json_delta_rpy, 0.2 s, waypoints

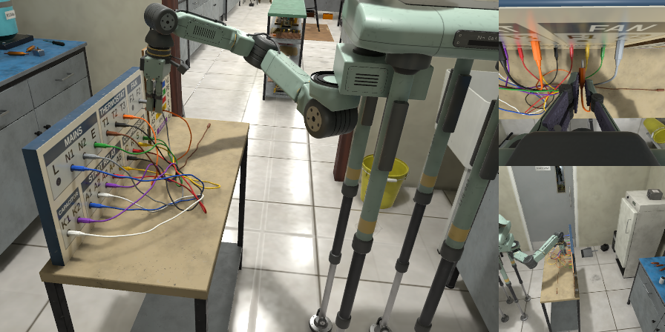R 728 -51 985, 13 0 -99, -1 -100 0, 10. Base. Camera 363 1019 1410, 6 -87 -49, -99 -10 4

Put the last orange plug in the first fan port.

{"arm": {"position": {"x": 16.8, "y": -0.7, "z": -0.6}, "rotation": {"roll": -0.1, "pitch": -0.3, "yaw": 0.3}, "grip": 0.00}, "base": {"forward": 0.1, "left": 0.0, "turn_left": 0.0}}
